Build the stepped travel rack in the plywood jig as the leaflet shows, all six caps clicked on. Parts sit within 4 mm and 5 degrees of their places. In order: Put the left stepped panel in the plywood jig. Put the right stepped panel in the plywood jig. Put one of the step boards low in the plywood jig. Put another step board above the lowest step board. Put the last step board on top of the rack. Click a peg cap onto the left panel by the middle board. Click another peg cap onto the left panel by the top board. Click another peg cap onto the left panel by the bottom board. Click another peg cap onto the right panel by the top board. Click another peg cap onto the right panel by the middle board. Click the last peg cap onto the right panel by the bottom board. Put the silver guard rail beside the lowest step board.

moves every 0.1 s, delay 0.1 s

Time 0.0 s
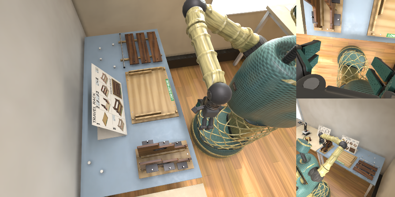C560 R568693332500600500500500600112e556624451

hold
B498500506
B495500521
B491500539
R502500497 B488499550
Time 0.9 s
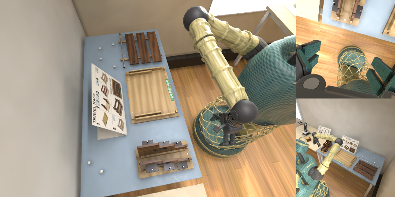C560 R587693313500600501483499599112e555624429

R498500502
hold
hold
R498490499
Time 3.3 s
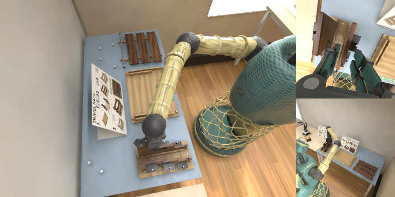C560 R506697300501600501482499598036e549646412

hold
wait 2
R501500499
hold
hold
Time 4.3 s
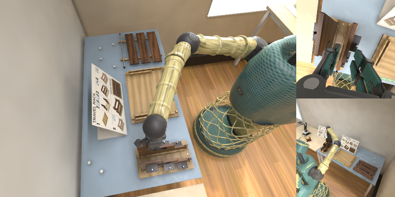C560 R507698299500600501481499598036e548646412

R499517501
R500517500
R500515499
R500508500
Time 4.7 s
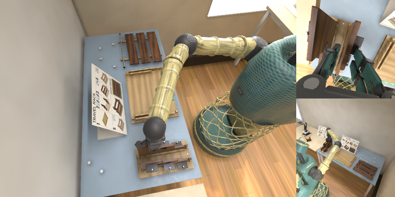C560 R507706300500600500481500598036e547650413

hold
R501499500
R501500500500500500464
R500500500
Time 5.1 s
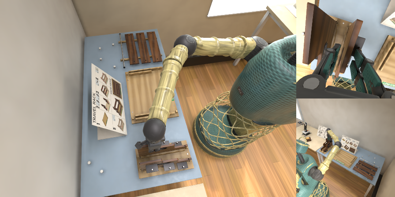C560 R507708300500600500481500598036e546651414

hold
hold
hold
hold
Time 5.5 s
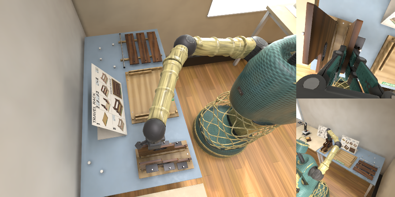C560 R507708300500600500481500598010e546651414

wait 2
R500491500
R500480500
R501468501
R500463504
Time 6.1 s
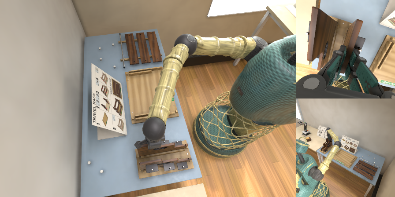C560 R506703300500600500481500598010e547650413

R498464513
R496472524
R494485535
R492496542e494493540
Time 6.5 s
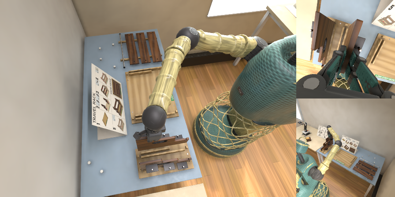C560 R505690307500600500481500598010e548643418

R491502546
R492504548
R491505549
R491505550
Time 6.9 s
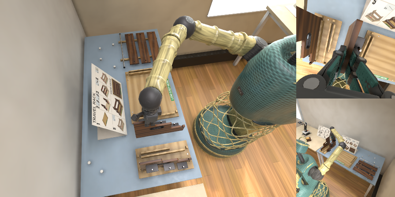C560 R502691327499600499481500598010e545641437

R491505551
R491506550
R491507546
R492509541
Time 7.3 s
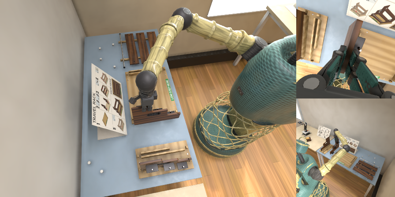C560 R497694348499600499481500598010e545642457

R495508531
R497505521
R499502510
hold
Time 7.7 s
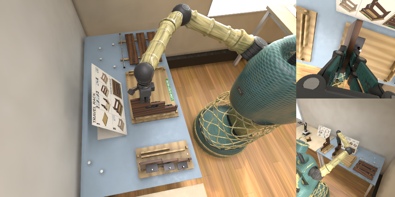C560 R495698360500600500480500598010e545645470

hold
hold
R500504500
R500510500
R501512500
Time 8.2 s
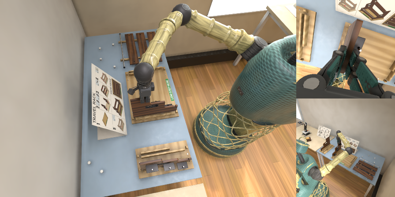C560 R495699361500600500481500598010e545645470

R501511500
R501511499
R501511499
R500512499
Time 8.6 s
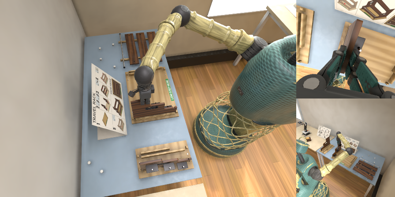C560 R495704361500600500481500598010e545648471

R500510501
R500505501
hold
hold
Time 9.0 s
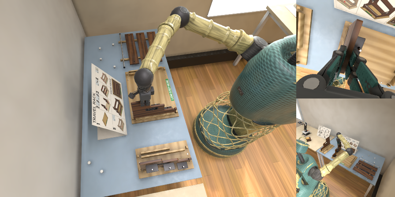C560 R495708361500600500481501598010e544650471

R500499500
hold
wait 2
R500500499500500500520
hold
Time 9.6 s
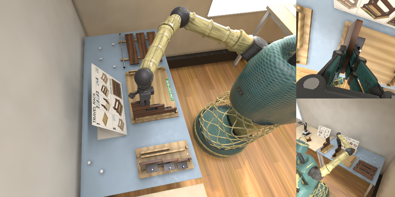C560 R495708361500600499481501598010e544649471

hold
hold
hold
hold
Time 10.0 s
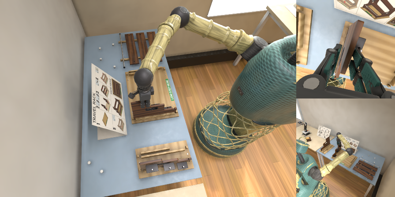C560 R495708361500600499481501598031e544650471

hold
R501492500
R501483498
R502474492
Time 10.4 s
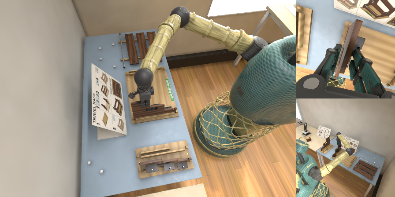C560 R495707361501600500481501598031e544649471

R504471485
R505477474501500500500
R507487463
R508495455
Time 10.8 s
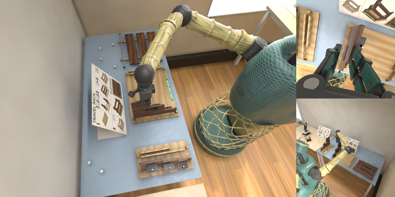C560 R496696355500600500481500598031e545644464

R509498451500500501503
R510499449
R510498449500500500505
R510499448500500500500
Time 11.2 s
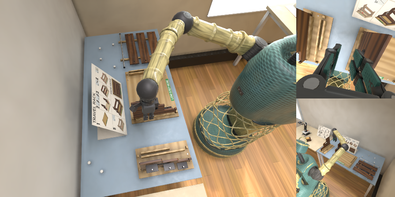C560 R500695334500600500481500598034e544642446

R510499449
R510499449
R510498449
R510499449
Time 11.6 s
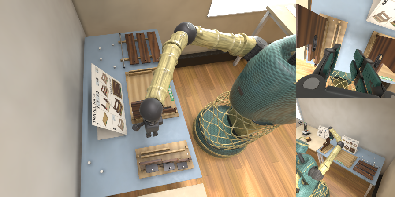C560 R504694312501600501481499598036e547643424

R509500450
R509503454
R508507459
R506509469
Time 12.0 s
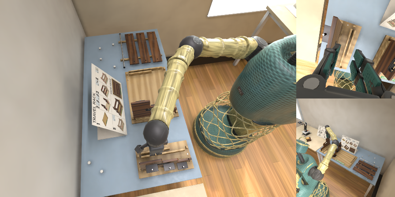C560 R508694291501600501481499598036e552646402

R503508479
R501504490
hold
hold
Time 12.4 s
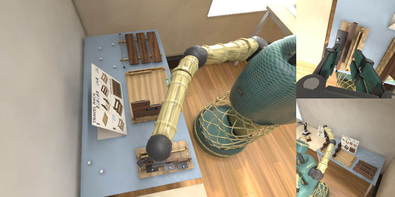C560 R510697281500600501481499598036e556649391

hold
hold
hold
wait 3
R500506500
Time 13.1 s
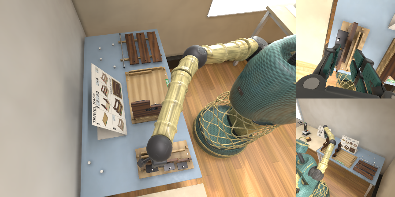C560 R510697281500600500481500598036e556649392

R499513501
R499518501
R500518500
R501517499
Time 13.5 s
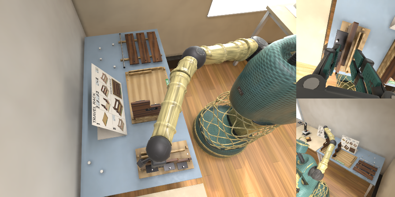C560 R510702281500600500481500598036e555651393

R500514500
R500508500
hold
hold
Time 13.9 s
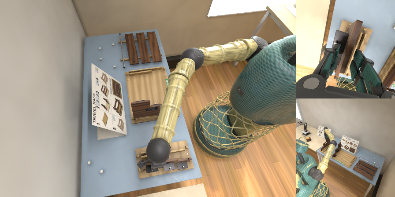C560 R510708281500600500481500598036e553653393

R500500500500500500465
hold
hold
hold
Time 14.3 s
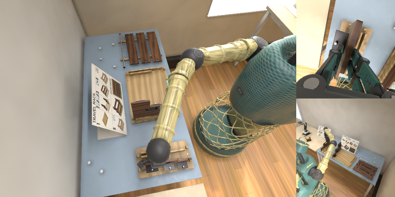C560 R510708281500600500481500598010e553654393

hold
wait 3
R501489500
R501478501
R502465503
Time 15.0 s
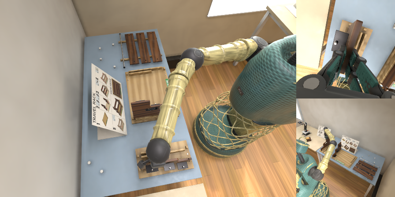C560 R510707281500600500481500598010e554653393

R503459506
R507463517
R513472529
R516478540
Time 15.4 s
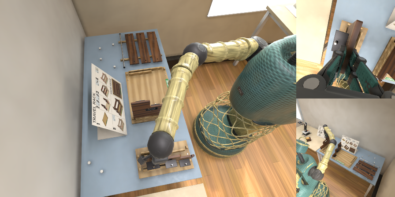C560 R511692284500600501481499598010e555645396

R518480547
R518483549e492481556
R517482551
R515482551
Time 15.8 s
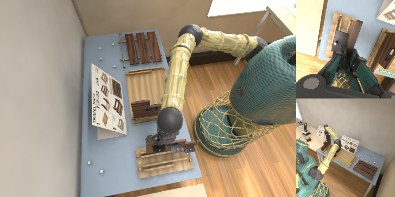C560 R519684303499600500481500598010e550636419

R513482551
R511483552
R510482553
R508482552
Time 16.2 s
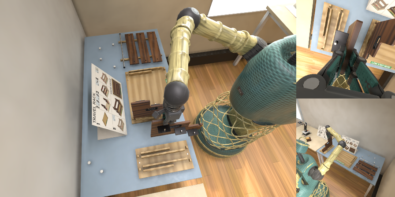C560 R524677325499600500481500598010e550631442

R505482552
R503483552
R501483553
R499485553
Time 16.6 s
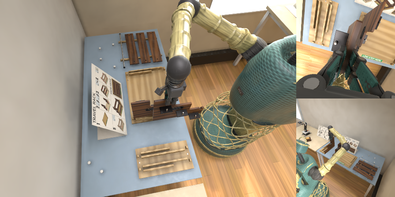C560 R526670347499600500481500598010e552628464

R497488552
R494495552
R491503551
R489511551
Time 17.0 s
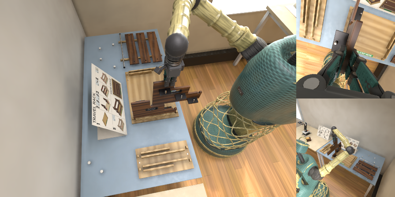C560 R525665369499600500481500598010e556629484

R487515551
R485516550
R483516549
R482516547
